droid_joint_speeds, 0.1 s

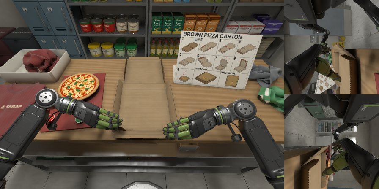R joints 5 38 -5 116 109 -85 -117, 337 -130 115, 39 69 -61, -72 64 26, 96, tips 15 -12 123, 21 106 124, 4 106 125, -13 107 121, -28 105 102. L joints 16 43 -17 109 110 -81 -120, 380 132 109, 40 -65 -64, 74 65 -20, 96, tips 15 12 123, 21 -106 124, 4 -106 125, -12 -107 122, -28 -104 102. Torso joints 431. Base. Head 0 49. Camera 99 0 577, 66 0 -75, 0 -100 0

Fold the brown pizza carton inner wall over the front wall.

[0.02, -0.04, 0.10, -0.37, 0.25, -0.39, -0.89, 0.00, 0.000, 0.000, 0.000, 0.000, 0.000, 0.000, 0.000, 0.000, 0.000, 0.000, 0.000, 0.000, 0.000, 0.000, 0.000, -0.23, -0.02, 0.19, -0.09, 0.25, -0.23, -0.80, 0.00, 0.000, 0.000, 0.000, 0.000, 0.000, 0.000, 0.000, 0.000, 0.000, 0.000, 0.000, 0.000, 0.000, 0.000, 0.000, 0.000, 0.000, 0.000, 0.00, 0.00, 0.00]
